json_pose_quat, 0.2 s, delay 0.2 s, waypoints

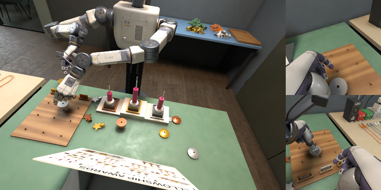R 471 -263 929, 29 36 -89, 74 -67 -3, 46, tips 15 5 124, 15 88 125, 7 43 74, -10 40 66, -21 39 60. L 633 -258 884, -1 -45 -89, -100 1 0, 46, tips 15 -5 124, 15 -88 125, 6 -44 74, -10 -40 66, -21 -39 59. Base. Camera 1067 156 1417, -72 -2 -69, -14 98 12
{"right": {"position": [0.471, -0.263, 0.929], "rotation": [0.108, -0.890, -0.389, -0.212], "gripper": 0.046, "thumb": [0.015, 0.005, 0.124], "index": [0.015, 0.088, 0.125], "middle": [0.007, 0.043, 0.074], "ring": [-0.010, 0.040, 0.066], "little": [-0.021, 0.039, 0.060]}, "left": {"position": [0.633, -0.258, 0.884], "rotation": [0.166, 0.685, -0.690, 0.163], "gripper": 0.046, "thumb": [0.015, -0.005, 0.124], "index": [0.015, -0.088, 0.125], "middle": [0.006, -0.044, 0.074], "ring": [-0.010, -0.040, 0.066], "little": [-0.021, -0.039, 0.059]}, "base": [0.000, 0.000, 0.000]}

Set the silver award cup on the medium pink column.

{"right": {"position": [0.462, -0.351, 0.886], "rotation": [0.058, -0.912, -0.384, -0.135], "middle": [0.007, 0.043, 0.073]}, "left": {"position": [0.634, -0.260, 0.878], "rotation": [0.165, 0.686, -0.689, 0.164], "thumb": [0.015, -0.006, 0.124], "index": [0.015, -0.089, 0.125]}, "base": [0.000, 0.001, 0.001]}
